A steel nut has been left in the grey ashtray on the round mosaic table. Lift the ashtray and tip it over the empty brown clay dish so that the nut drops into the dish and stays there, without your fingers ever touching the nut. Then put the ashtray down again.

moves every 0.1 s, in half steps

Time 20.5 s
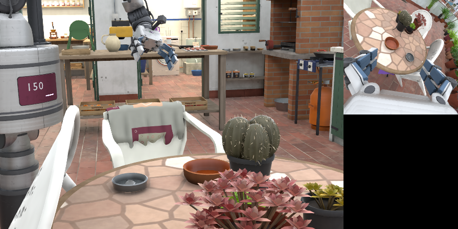C512 R486531611527555421418471451120e431425644

hold
R500504494
R497510486501502499500
R494522468504504496500
R491536451507508495500
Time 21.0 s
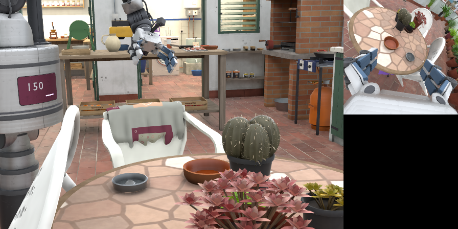C512 R485534606526556422416473453120e432426642

R485548430508512494500
R480560415508516494500
R477566406510518492500
R477566406510520492500
R476566405507522493500
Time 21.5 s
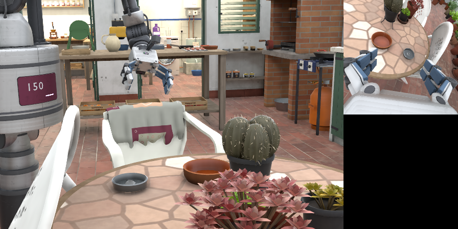C512 R480551583517561423408482465120e441433629

R476566405507522493500
R476566405508522491500
R476564405508522491500
R474566406508522491500
R476566408507522490500
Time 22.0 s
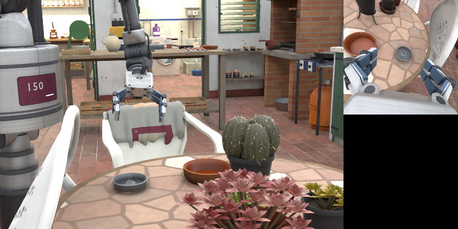C512 R474569557506566425402492485120e449446609

R477562412507520490500
R479554419505518491500
R483544433504516493500
R488534451504512493500
R494520471503506494500
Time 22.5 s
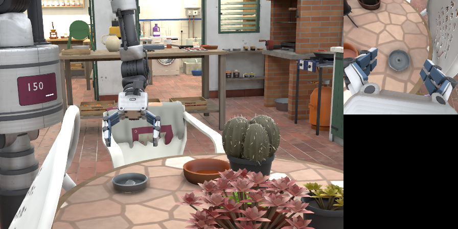C512 R469581539500569428400499499120e450457592

R497510486500502497500
R500504494
hold
hold
R500502497
R500512492
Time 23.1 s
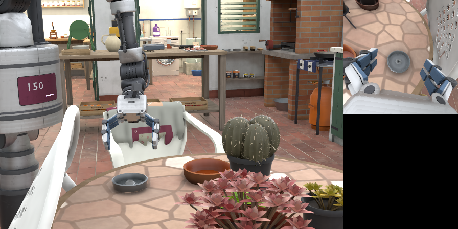C512 R469583538500569427400500500120e449459590

R499524486
R499538477
R499546472
R497552470
R499550472
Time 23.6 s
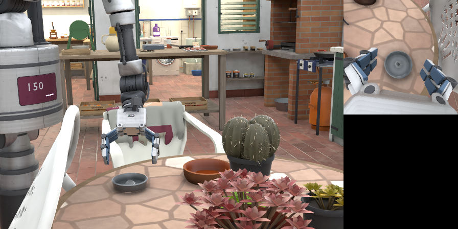C512 R469593531500569427400500500120e450469585

R499546477
R501540482
R501530487
R500520492
hold
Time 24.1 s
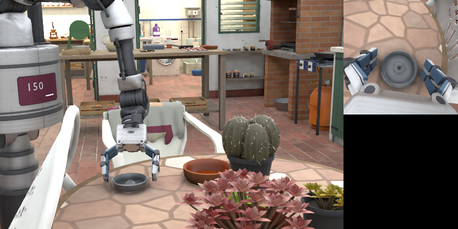C512 R469602527500569427400500500120e449479581

hold
hold
R500500500500500500465
hold
hold
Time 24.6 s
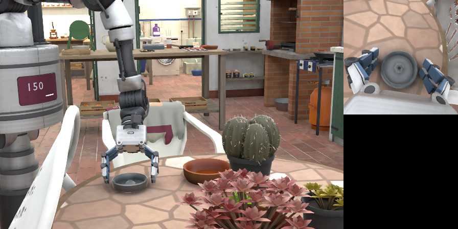C512 R469602527500569427400500500112e449479581

hold
hold
hold
hold
hold
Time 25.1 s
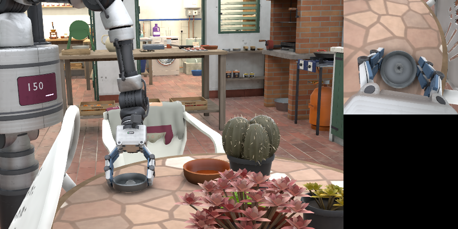C512 R469602527500569427400500500095e449479581

hold
hold
R503498500
R504494501
R513484504500502500500
R522474506
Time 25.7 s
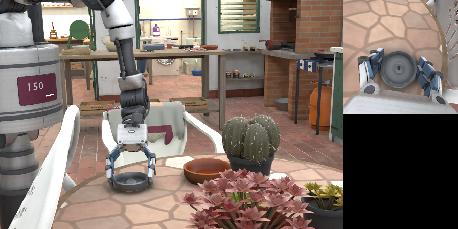C512 R470601527500569427400500500095e449478582

R540464509500502500500
R554458514500502500500
R569458519
R577464522
R583472522
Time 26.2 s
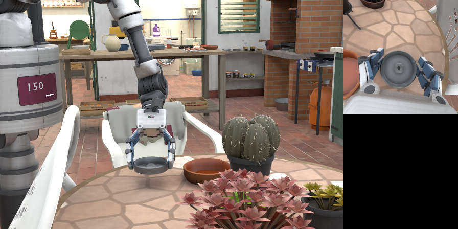C512 R485591531498569428400500502095e451473588

R580478522
R577480522
R575482522500500497500
R563486520
R552488515501502499500
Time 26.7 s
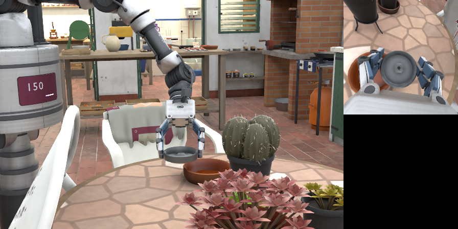C512 R505586537498569428400500502095e452481595

R534492510
R522496509503500500500
hold
hold
hold
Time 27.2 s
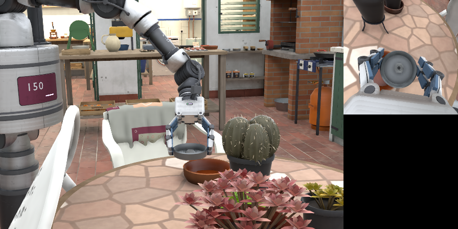C512 R510585539498570429400500503095e453484596

hold
R509498502504502498500
R517498508508502497500
R529498516520506496500
R538498524534508493500
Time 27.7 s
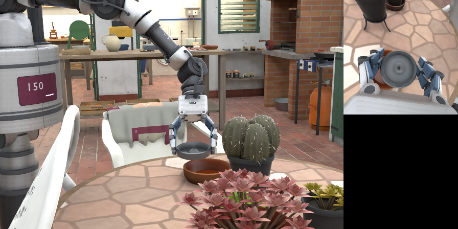C512 R513585541497575434400501506095e452486596

R542498528547510486500
R541500526556512483500
R535500524559512480500
R531500523560514476500
R526500519560514473500
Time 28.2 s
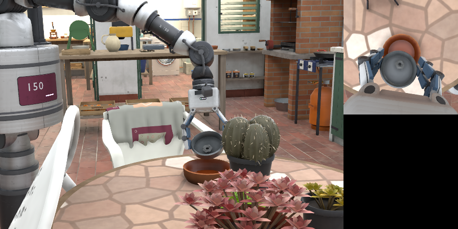C512 R523585548505597477402510519095e450487586

R520500513558516472500
R514502505557518470500
R508502497555518469500
R502504489554520468500
R498506485552520469500
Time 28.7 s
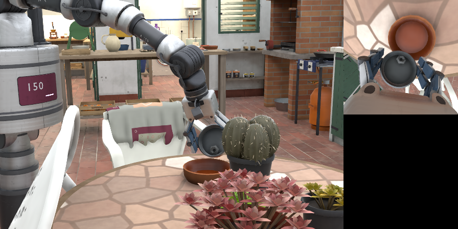C512 R527586549531592523411519542095e442491570

R494506483547520469500
R492506485542520468500
R492502485538520470500
R491504486537518471500
R491500486533516473500
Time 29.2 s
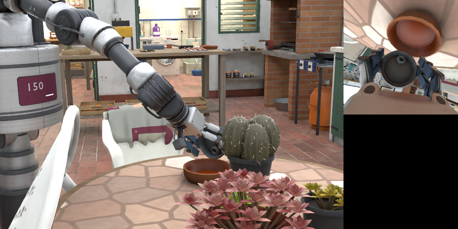C512 R525587545559566546426521564095e431504560

R490500491527514476500
R493498493518512484500
R496500496511508491500
hold
hold
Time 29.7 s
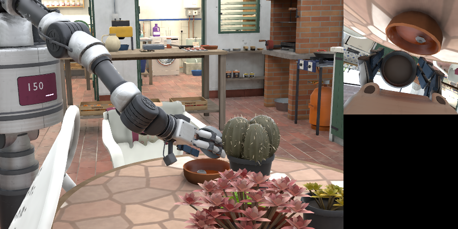C512 R524587543571550549435520573095e426511558

hold
hold
R499500501501500499500
R499500501500500500500
R496500499497498506500
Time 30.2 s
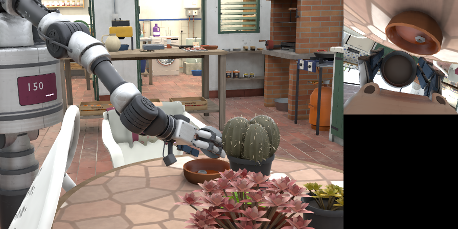C512 R524587544571550549435520574095e427510558

R490498496493494510500
R478496491485490522500
R465494487478488534500
R453488484467484543500
R438488482457484547500
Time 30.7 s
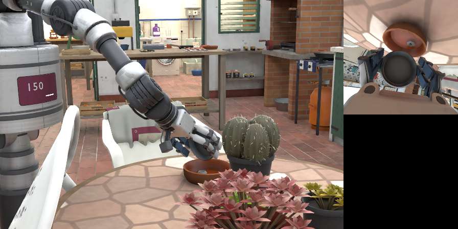C512 R516586541553572545425515564095e432492556

R432488479450484549500
R430490479448484548500
R434498478447484544500
R437508478448484539500
R441514482451484533500
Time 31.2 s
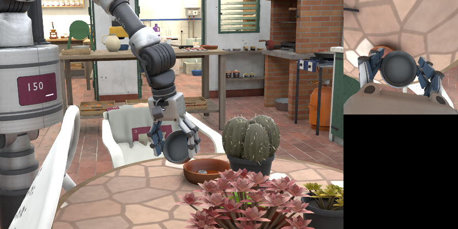C512 R499586535514599508412509547095e439468564

R445516483452482529500
R448516485456482525500
R450518487457482523500
R453518487460480520500
R454518488461480519500
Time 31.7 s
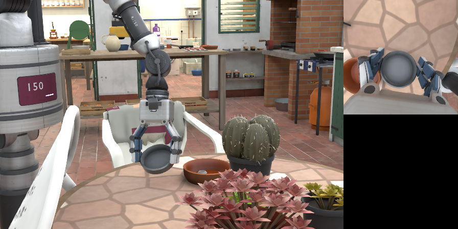C512 R485590531495595469404504529095e444464573

R453520489460480517500
R453522489460478515500
R453524489461478513500
R456528489462478509500
R464530495469480504500
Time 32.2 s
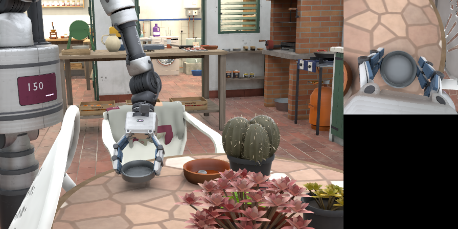C512 R473596527493577437400499509095e448471580

R474530498479484500500
R484524499487490499500
R489520501493494499500
R494512500
R497506500499498499500
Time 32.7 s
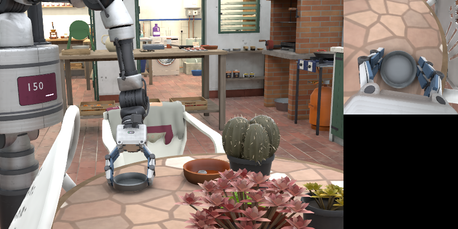C512 R469602527500569428400500500095e449479581

hold
hold
R499502499500502500525
hold
hold
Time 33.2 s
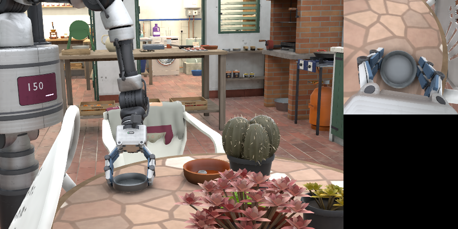C512 R469603527500569428400500500098e449479581

hold
hold
hold
R500498503
R500484508
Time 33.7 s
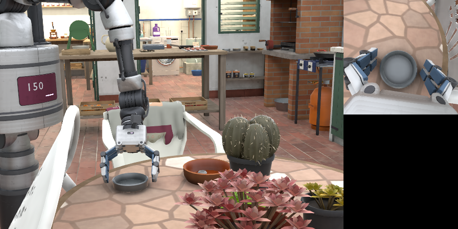C512 R469602527500569428400500500120e449479581

R501468514
R501448523
R500434530
R502424534
R500424533
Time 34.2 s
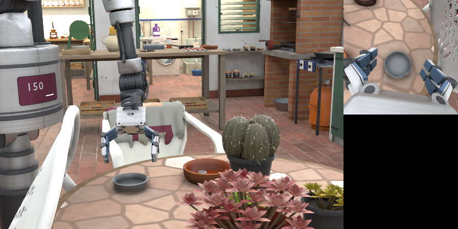C512 R469588534501569428400501500120e449464586

R498440526
R499460518
R500480508
hold
hold
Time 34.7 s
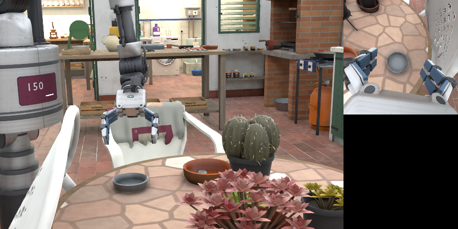C512 R469578538500569428400500500120e449455590

hold
hold
hold
hold
hold
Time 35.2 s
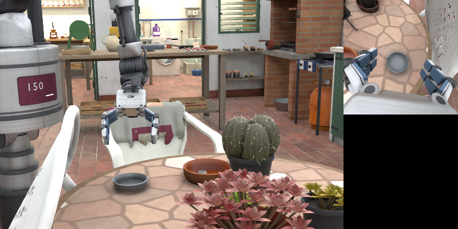C512 R469579538500569428400500500120e449455590

hold
hold
hold
hold
hold
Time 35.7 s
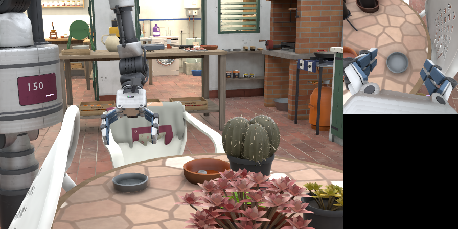C512 R469579538500569428400500500120e449455590

done
